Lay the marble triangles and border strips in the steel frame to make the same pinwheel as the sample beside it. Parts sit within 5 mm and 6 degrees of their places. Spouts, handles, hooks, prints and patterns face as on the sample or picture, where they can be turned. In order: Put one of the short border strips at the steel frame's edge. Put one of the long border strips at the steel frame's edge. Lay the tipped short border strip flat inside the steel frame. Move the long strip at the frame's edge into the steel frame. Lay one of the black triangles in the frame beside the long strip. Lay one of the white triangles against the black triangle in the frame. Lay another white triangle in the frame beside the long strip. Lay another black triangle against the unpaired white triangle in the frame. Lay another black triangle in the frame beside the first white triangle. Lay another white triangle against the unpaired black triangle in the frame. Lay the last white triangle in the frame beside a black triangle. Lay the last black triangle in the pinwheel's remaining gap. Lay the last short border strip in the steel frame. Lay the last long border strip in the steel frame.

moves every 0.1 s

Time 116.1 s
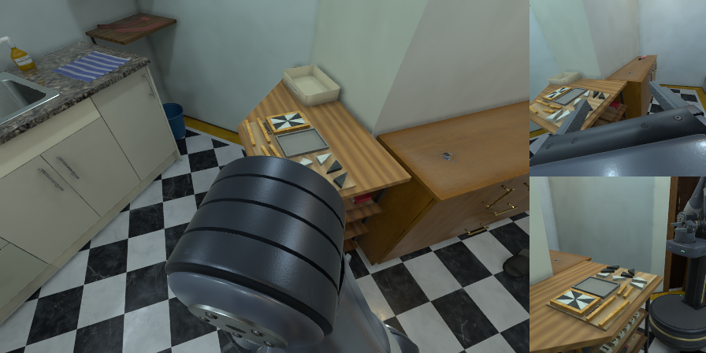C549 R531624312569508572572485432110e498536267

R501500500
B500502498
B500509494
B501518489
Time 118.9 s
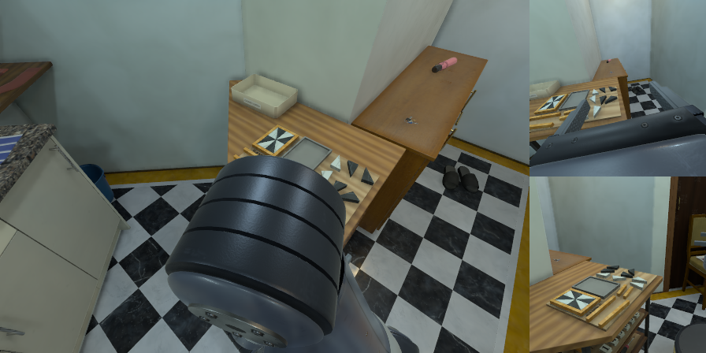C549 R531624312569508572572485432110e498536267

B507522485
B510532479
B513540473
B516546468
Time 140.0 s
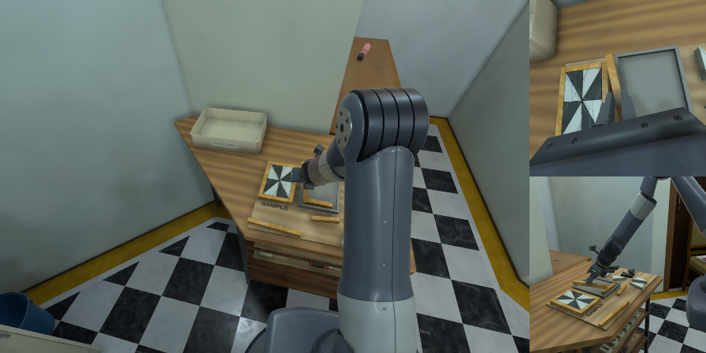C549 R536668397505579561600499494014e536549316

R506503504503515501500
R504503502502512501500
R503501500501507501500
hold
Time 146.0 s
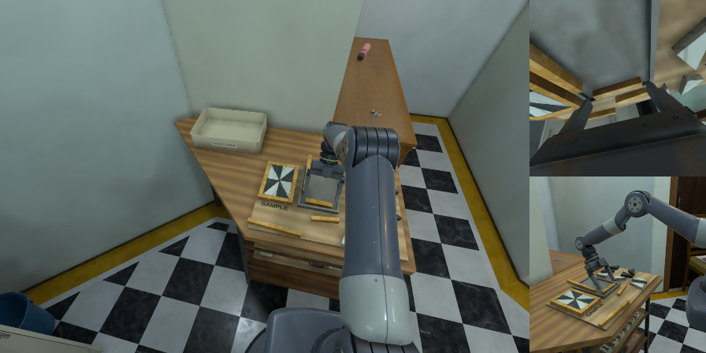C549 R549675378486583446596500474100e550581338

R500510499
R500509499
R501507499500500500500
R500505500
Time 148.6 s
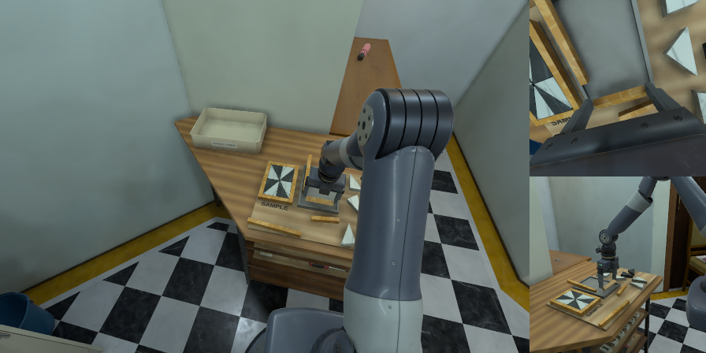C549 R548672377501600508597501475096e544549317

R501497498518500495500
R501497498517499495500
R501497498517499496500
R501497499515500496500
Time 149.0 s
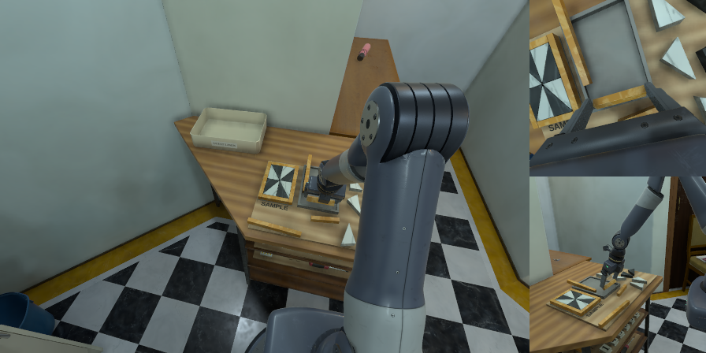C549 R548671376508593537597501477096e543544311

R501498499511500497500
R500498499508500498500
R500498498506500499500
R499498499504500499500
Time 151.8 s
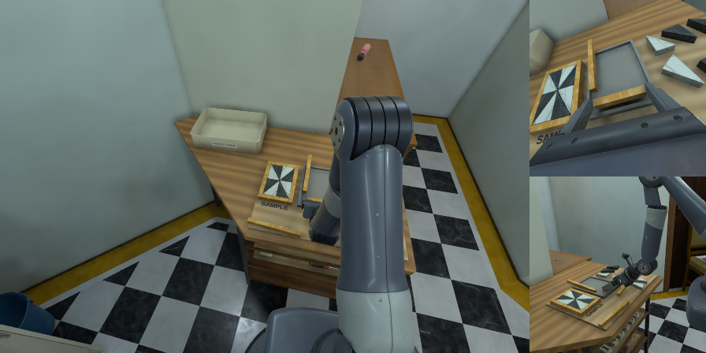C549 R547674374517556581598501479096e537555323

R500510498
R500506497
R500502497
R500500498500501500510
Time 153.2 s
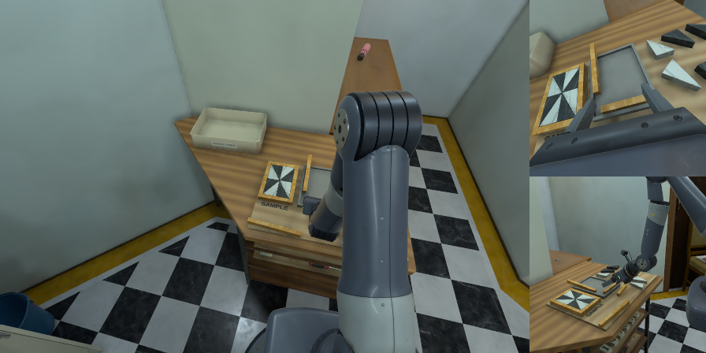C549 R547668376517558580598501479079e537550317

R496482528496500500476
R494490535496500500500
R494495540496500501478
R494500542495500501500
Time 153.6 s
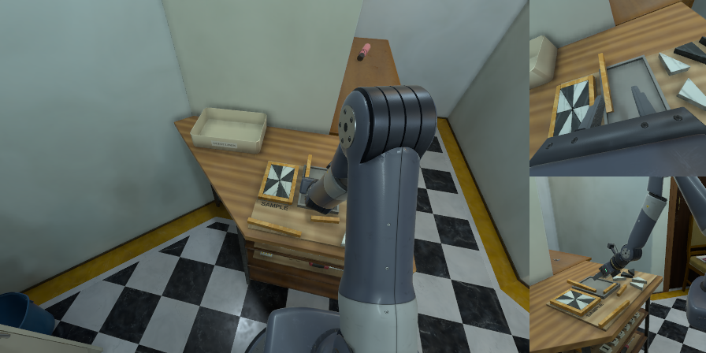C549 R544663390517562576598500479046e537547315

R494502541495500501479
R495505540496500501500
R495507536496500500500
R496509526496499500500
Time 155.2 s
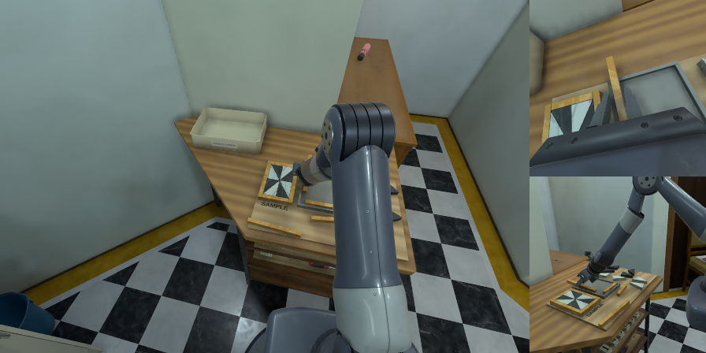C549 R541674412516570570598499479025e535561327

R501500499
hold
R501500499500500500481
hold
R500499499
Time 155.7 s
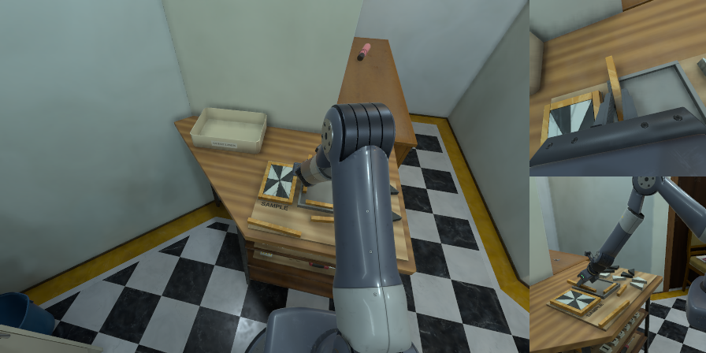C549 R541674412516570570598499479014e535561327

hold
hold
hold
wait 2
R500492499
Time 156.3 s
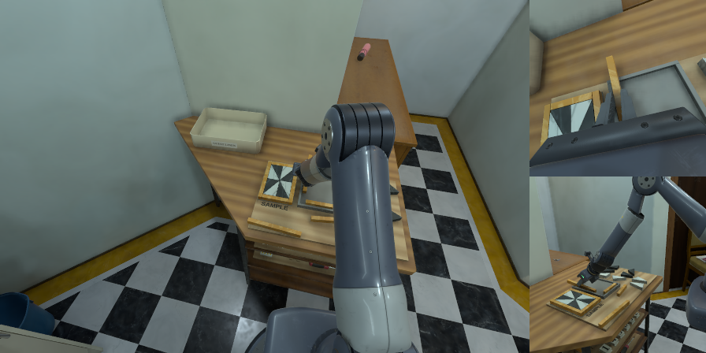C549 R541674412516570570598499479014e535561327

R500485497
R498483488499500500500
R495485477497499501500
R493492470496499501500
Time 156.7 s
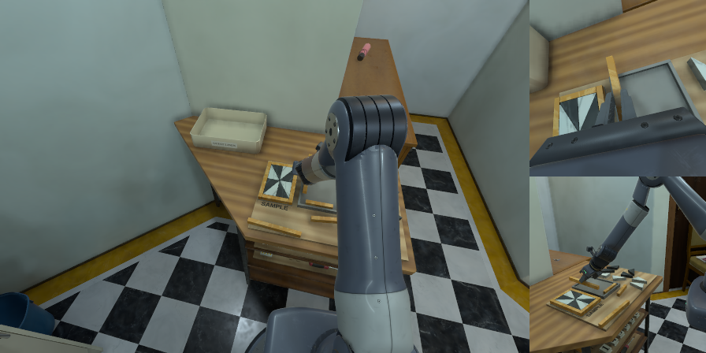C549 R540668406515572568598499480014e535555322

R493500471496500501500
R496503482
R499501493
hold
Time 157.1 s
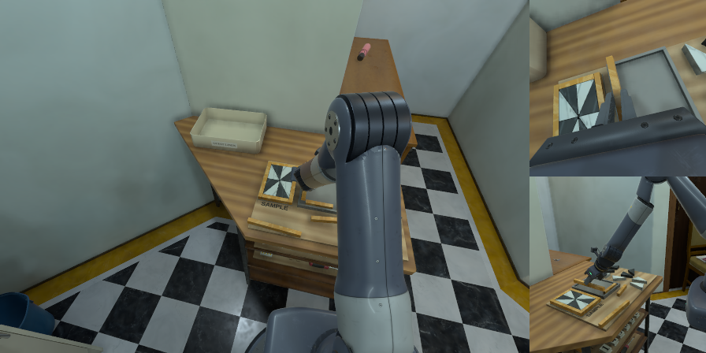C549 R538669399514574565598499479014e534552319

hold
R501503500500499500500
R501508500
R501512499
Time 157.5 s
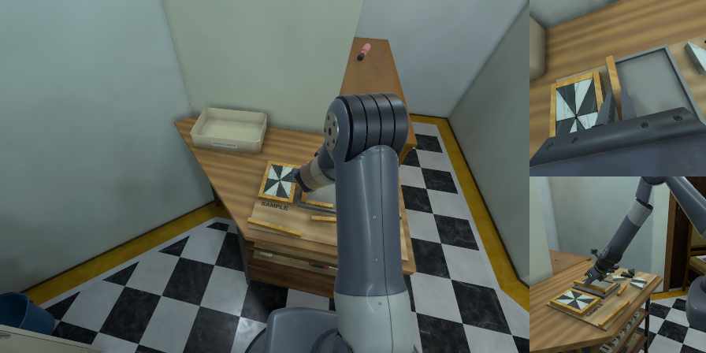C549 R538672400514574565598499480014e534553320

R500513499
R500510499
R500505499
R500501499
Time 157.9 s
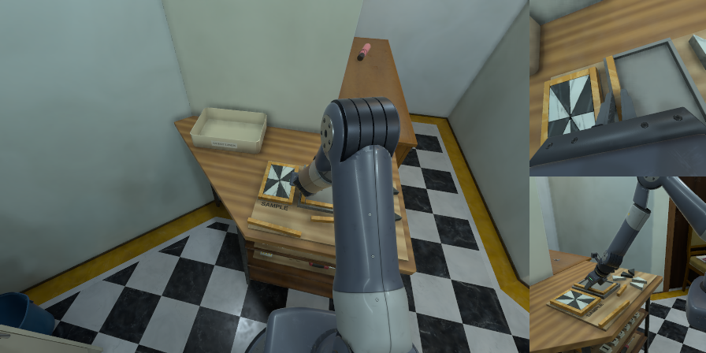C549 R538676400514574565598499480014e533557323

R500501499500500500510
R500500499500500500505
hold
hold
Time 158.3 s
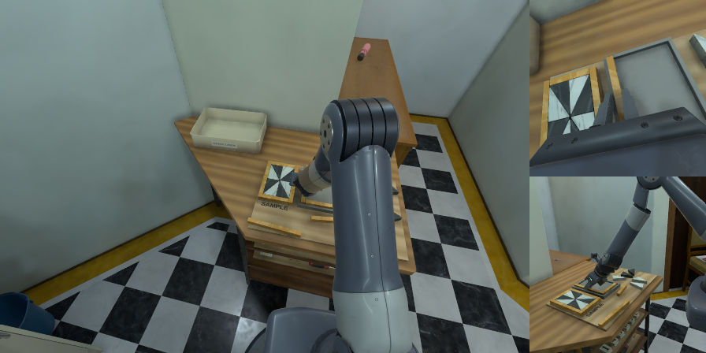C549 R538676400514574565598499480019e533557323

hold
hold
R500493499
R501486499500500500514
R506483496500502500500
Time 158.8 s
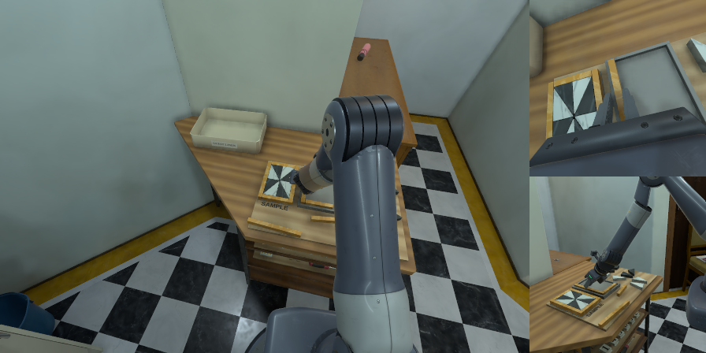C549 R538672400514574565598499480024e534555322

R514485493500504501527
R526487488499506501500
R537489483499507500514
R545491479499507500500
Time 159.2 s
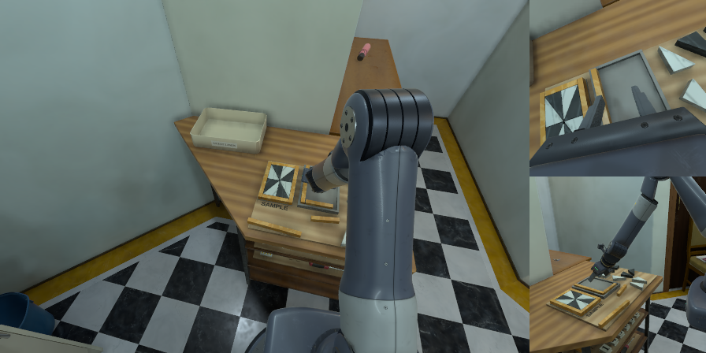C549 R550667394519575563596499471052e538550317

R549494477499507500500
R552497476500508500500
R552500476500508500500
R552502475499508501500
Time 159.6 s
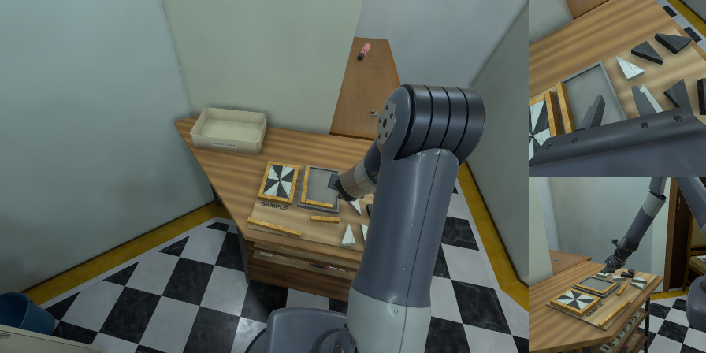C549 R573666384526576560592500460052e549546313

R552504475499508501500
R549506477500508500500
R544508479499508500500
R532508485499507500500
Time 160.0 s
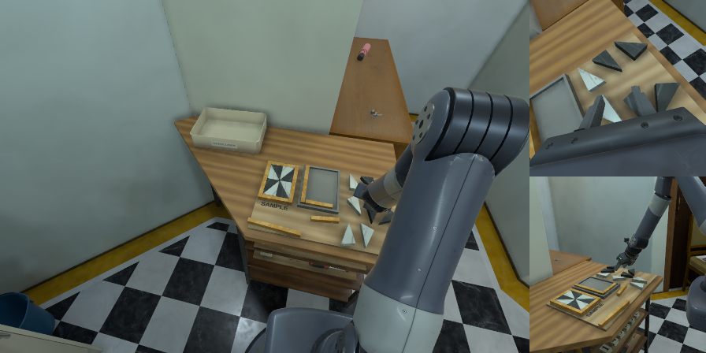C549 R593669375532577555587500450052e561547310

R521508490500506500500
R509506495
hold
R500500499
hold
R500500499
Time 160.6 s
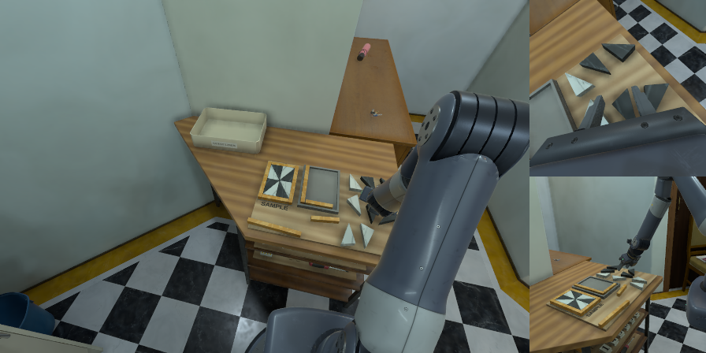C549 R597671373534577554585500447052e564548311

R499506499499501499500
R499512499
R499513499
R500511499
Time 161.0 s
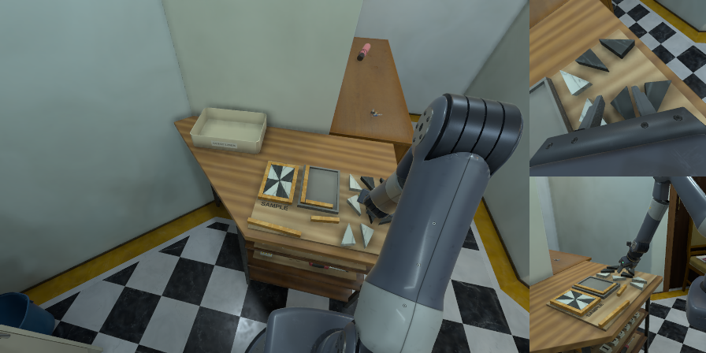C549 R596675373535577553584499446052e564551314

R500507499
R500503499
hold
R500500499
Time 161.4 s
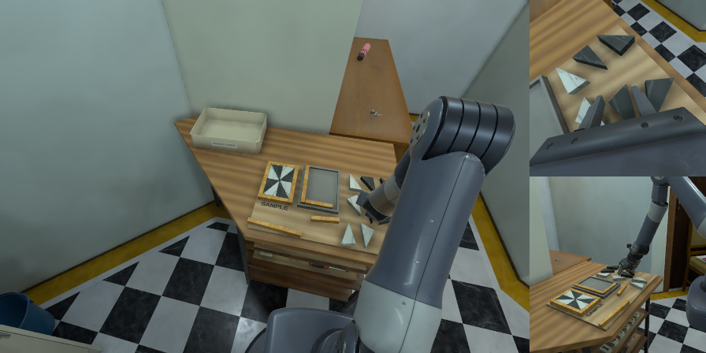C549 R596678373535577553584499446052e565553316

R500500499500500500477
hold
hold
hold
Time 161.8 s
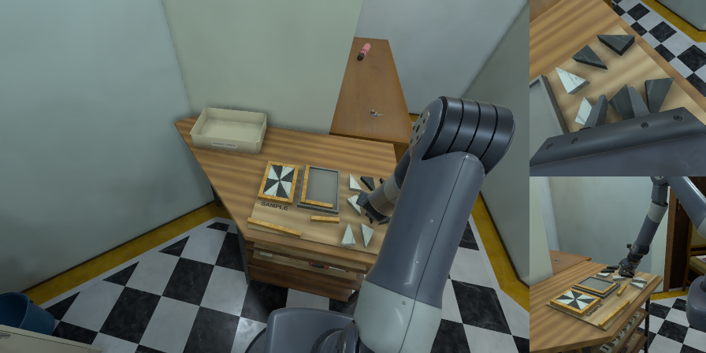C549 R596678373535577553584499446040e565553316

hold
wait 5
R500493499
R499485499
R496477501502501499500
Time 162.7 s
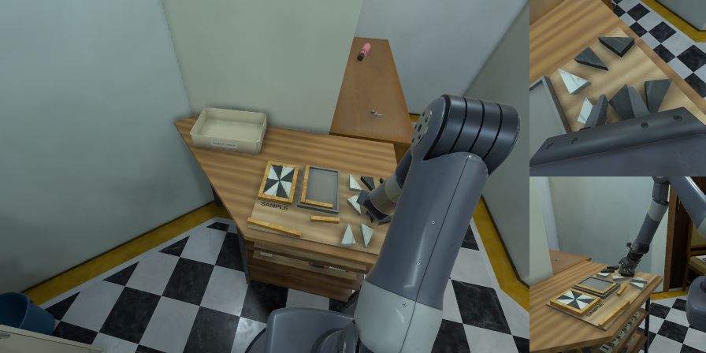C549 R596675373535577553584499446039e564551314

R490472505504503497500
R480474510504504496500
R470480513503503497500
R461488516501502498500
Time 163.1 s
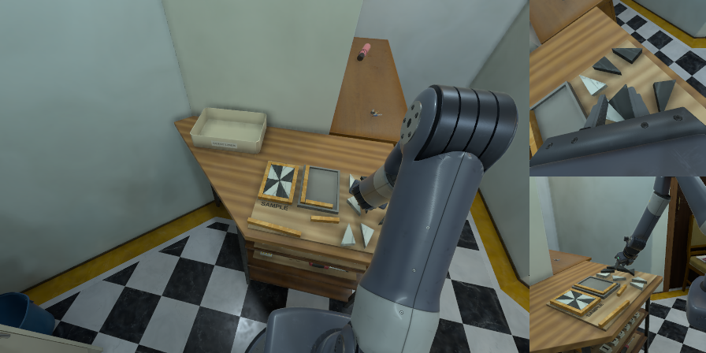C549 R588665377541573555582498442039e555545311

R456492518501502498500
R454497519500502499500
R453499519500502500500
R453501519500502501500
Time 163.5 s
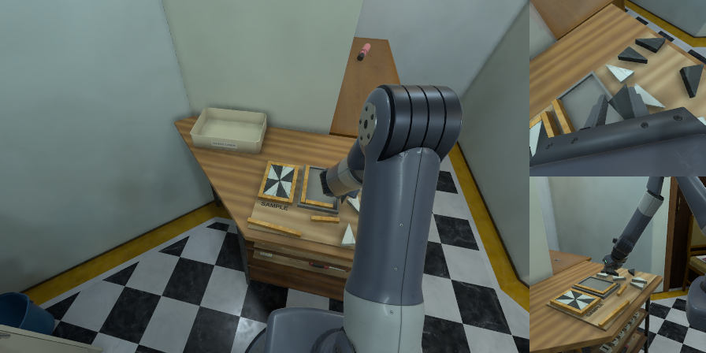C549 R568663385544572554580497440039e542547314

R454503518499503502500
R457506518499504503500
R461508515498505504500
R471508510498506504500
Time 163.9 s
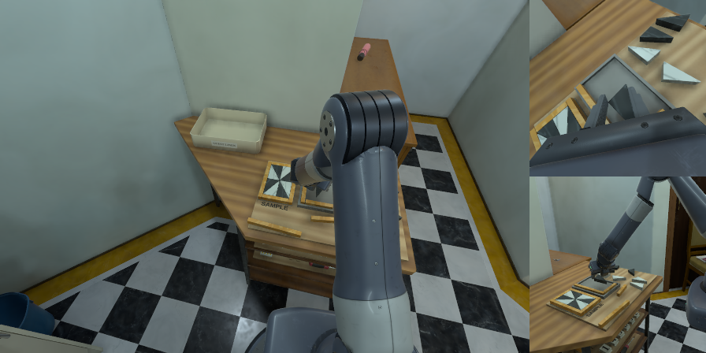C549 R549666393544574550576499435039e530552318

R483508505498506504500
R493505502
R499501500500501501500
hold
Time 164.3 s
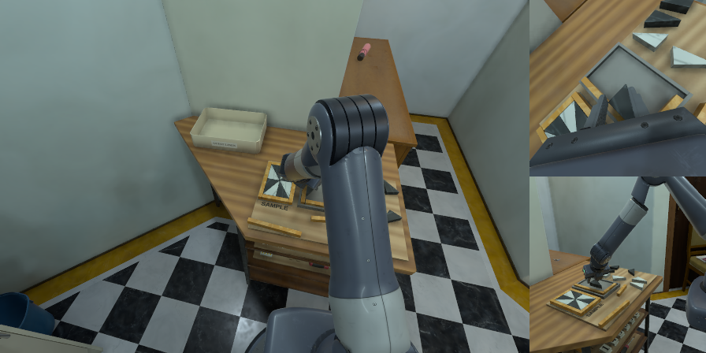C549 R544669395544577546572500431039e528554320

hold
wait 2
R502498499
hold
R501498499
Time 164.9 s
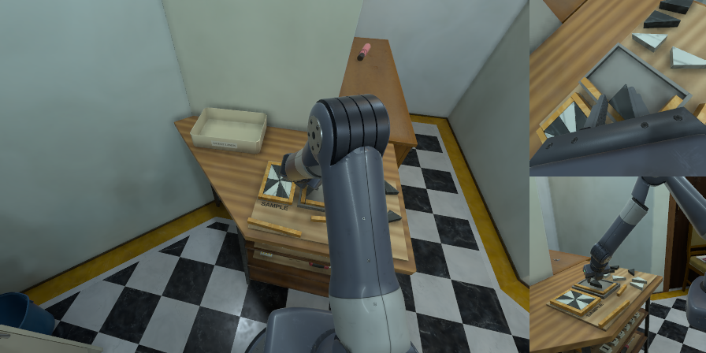C549 R545669395544577546572500431039e528554320

R500498499500501500500
hold
R501500499
R501504499
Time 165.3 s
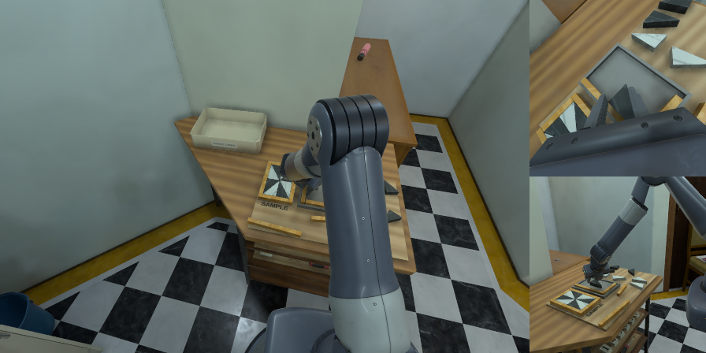C549 R545669395544577546572500430039e528554320

R501508499
R500509499500500499500
R500509499
R500507499
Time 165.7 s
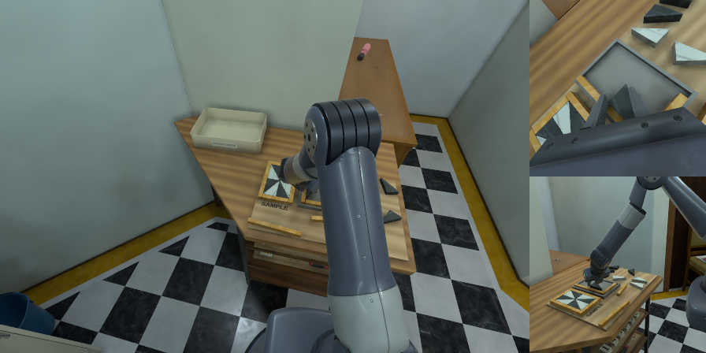C549 R545673395545577546572499430039e527557322

R500504499
R499501499
R499500499500500500510
R500499498500500500505
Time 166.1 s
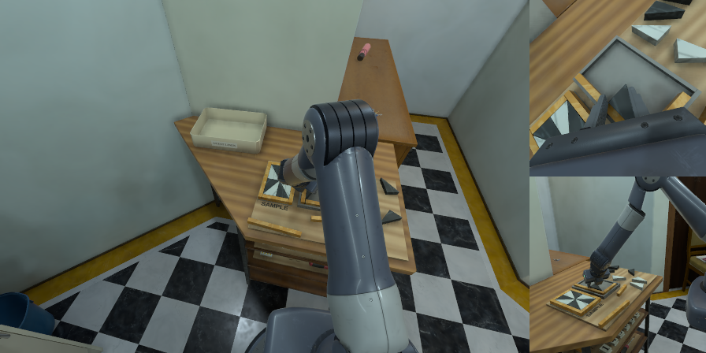C549 R544674395545577546572499430039e527558323

hold
hold
hold
hold
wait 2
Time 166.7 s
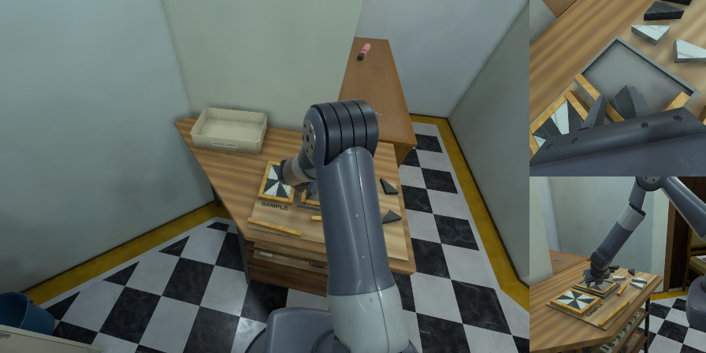C549 R544674395545577546572499430044e527558323

R501493499
R501487499499500501507
R503486494496499501500
R506489487493497501500
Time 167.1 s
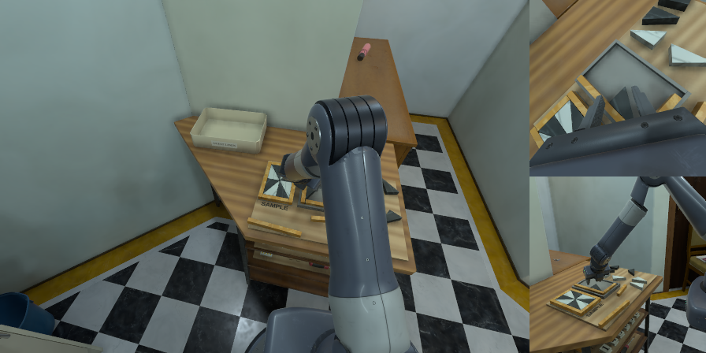C549 R545670394544578544572498431051e528555321

R511491475489495501500
R515493465485494503500
R519495456483494505500
R522497451483494506500
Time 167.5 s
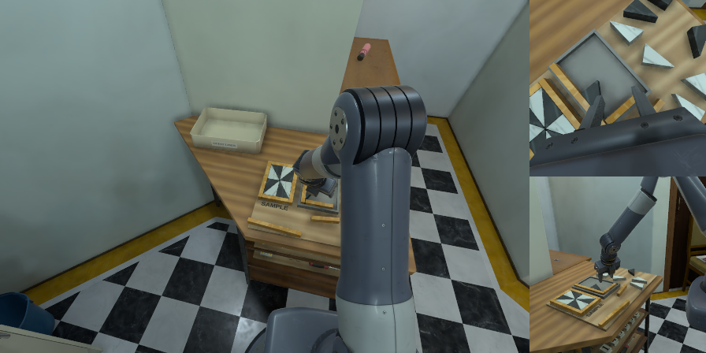C549 R552667378537589528579487440051e534547314

R522498449484494507500
R521500448485495509500
R521503449487496510500
R521505451488497512500
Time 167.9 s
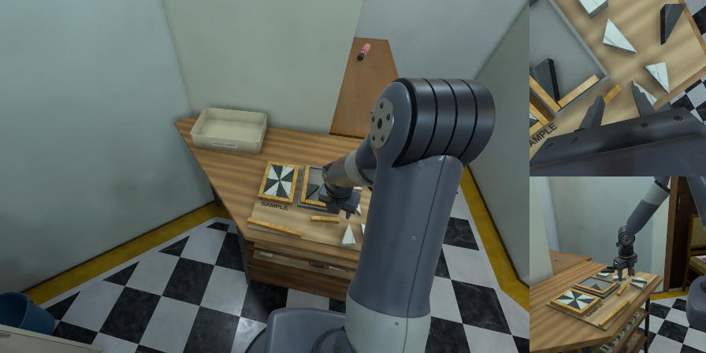C549 R561668356523597511585486449051e543540306

R519506453490498513500
R516508458492498513500
R511509469495497512500
R506508481498497511500
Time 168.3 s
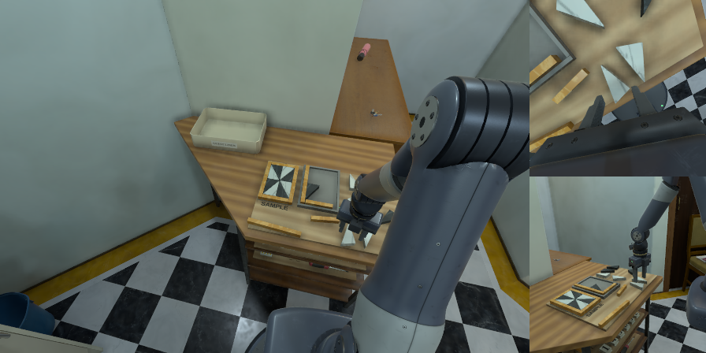C549 R567672340504600502588497452051e553538301

R503505492
hold
hold
hold
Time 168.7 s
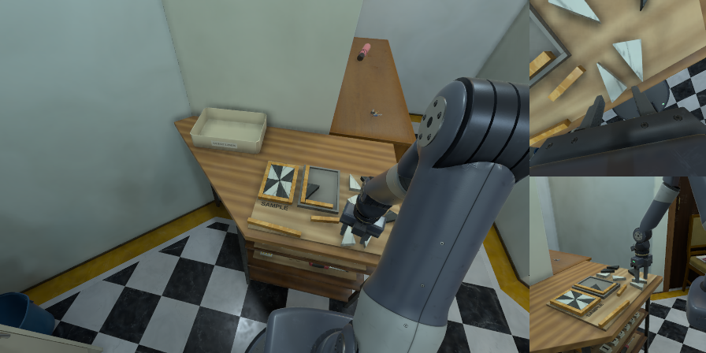C549 R568673339501600502588500453051e556539301

R500499499500500501500
hold
R500504499
R500511499499499500500
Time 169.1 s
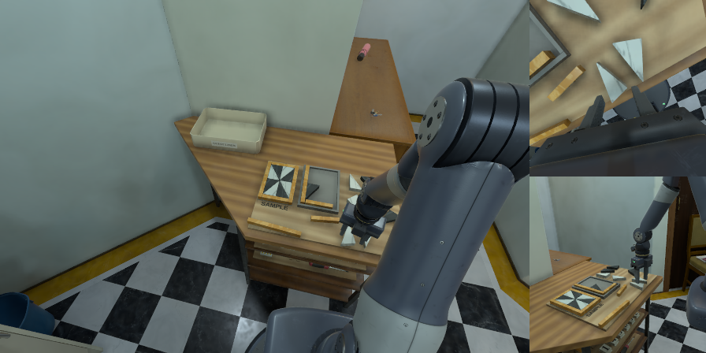C549 R568673339500600502588501453051e556539302

R499514499
R500513500
R500509499
R500505499
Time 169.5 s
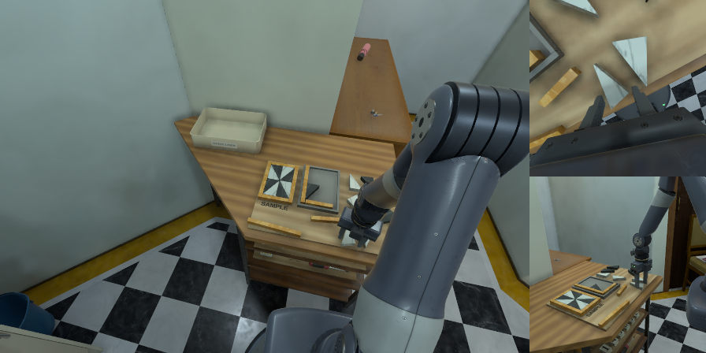C549 R568679339500600501589500454051e557543306

R500502499
hold
hold
R500499499500500500477
hold
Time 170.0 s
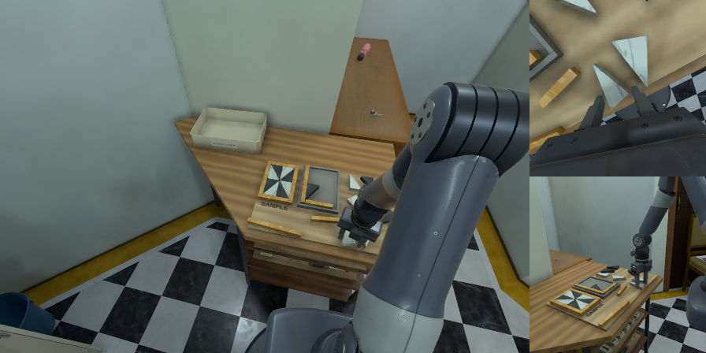C549 R568679339500600501589500454051e557543307

hold
R500500500
hold
hold
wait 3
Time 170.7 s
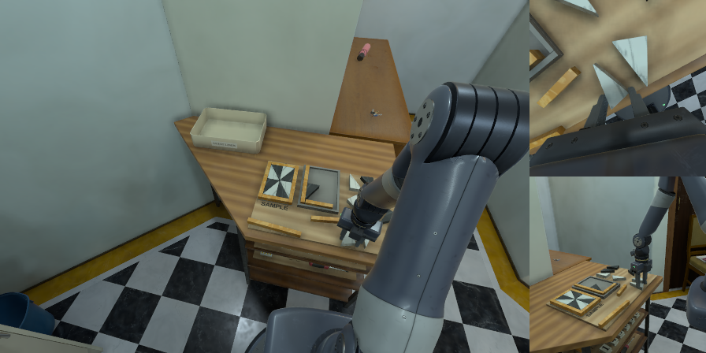C549 R568679339500600501589500454039e557543307

R500493499
R500486500
R498477504500502500500
R494472510500504500500
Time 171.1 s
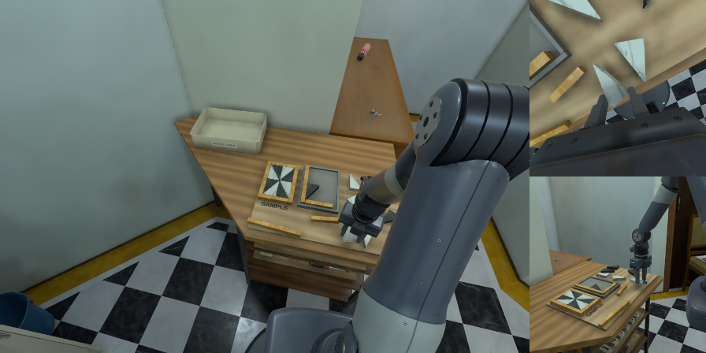C549 R567672340500600501588500452039e556540303

R488475520500505500500
R483481530500506500500
R479489538500507500500
R476494542501507500500
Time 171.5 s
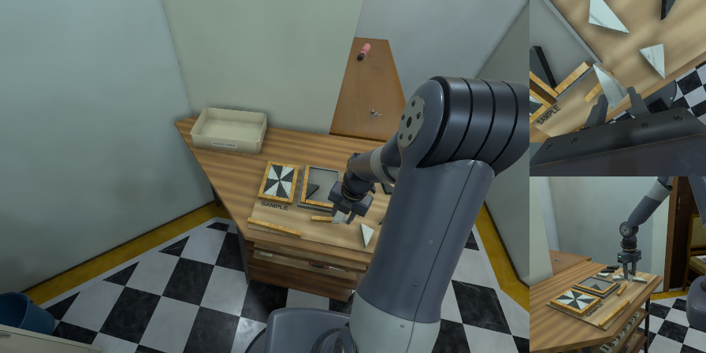C549 R560666352501600500584500445039e550539303

R475499544501507501500
R475501544501507501500
R477504542500507500500
R479507538500507500500
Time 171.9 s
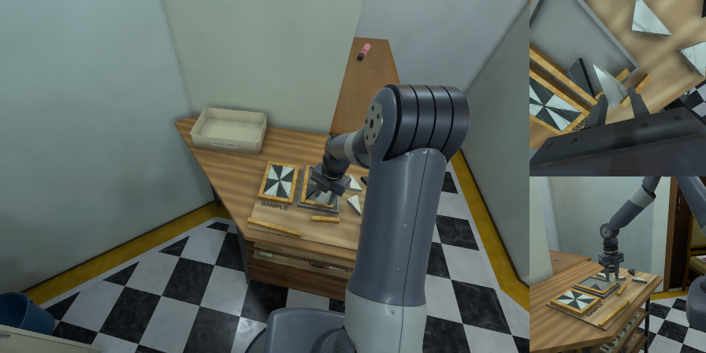C549 R548667373500600500576500436039e545546313

R484509528501507500500
R491509516501505500500
R496505506501503500500
hold
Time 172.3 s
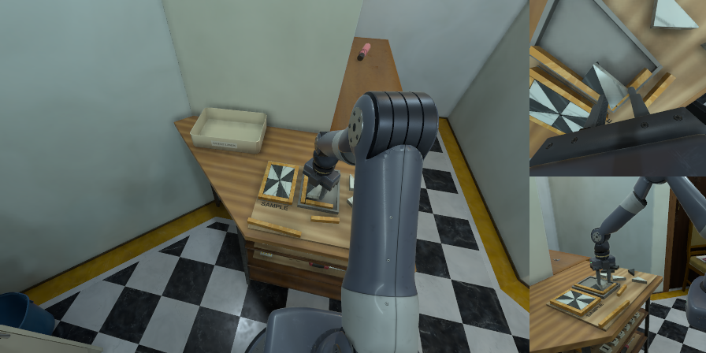C549 R544670380500600501572500430039e542552319

hold
hold
R501503499
R502507499
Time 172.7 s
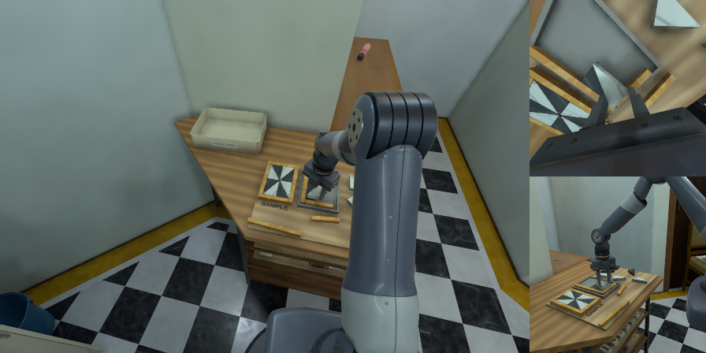C549 R544671380500600501572501431039e542552319

R501510499
R500510499
R499507498
R499503498
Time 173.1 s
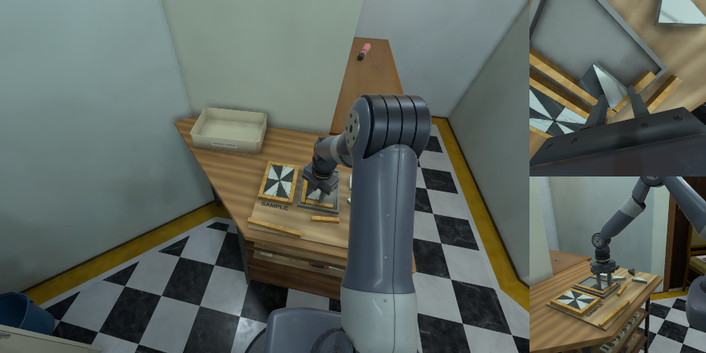C549 R544675380500600501572501431039e543554321

R499501498
R499501499500500501510
R499500499500500501505
hold
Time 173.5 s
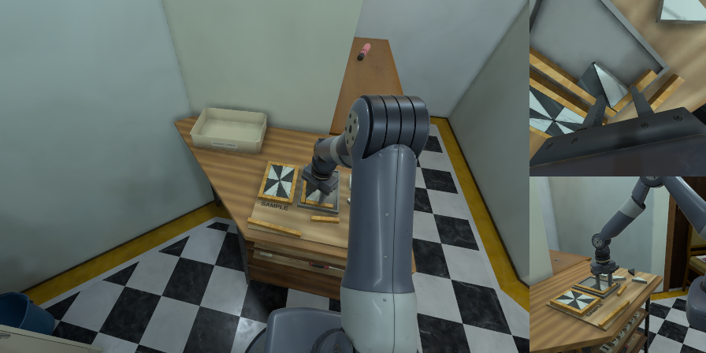C549 R544676379499600501572501431044e542555322

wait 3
R501499499
R501498499
R501493499
R501487499500499499507
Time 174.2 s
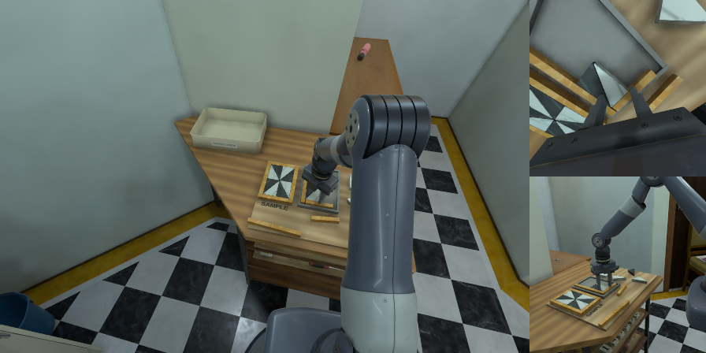C549 R544675379499600501572501431044e543554321

R502488500503497498500
R504491501506494496500
R507494503508491494500
R510494504509489493500
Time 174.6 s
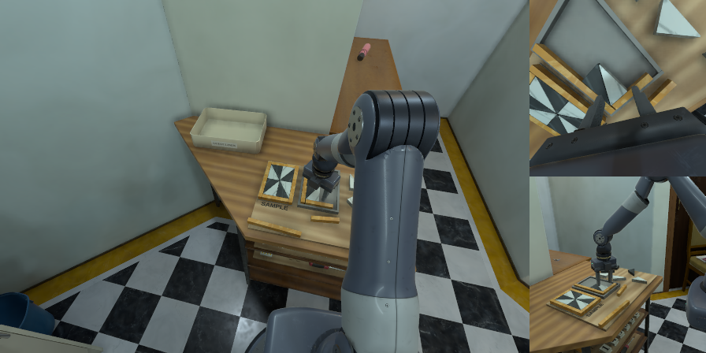C549 R546671380505600509578502437051e542550318

R514494505510489492500
R517494506510489491500
R520495507510489491500
R521495507510490491500
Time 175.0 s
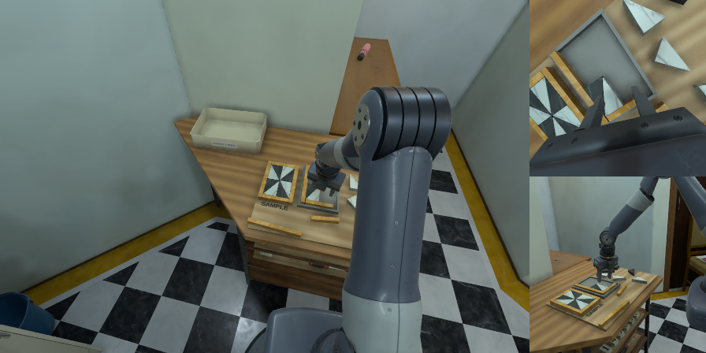C549 R552669383515596525587499451051e542548315

R522495507510491492500
R522495508509491492500
R522496508509490493500
R521497507509490493500
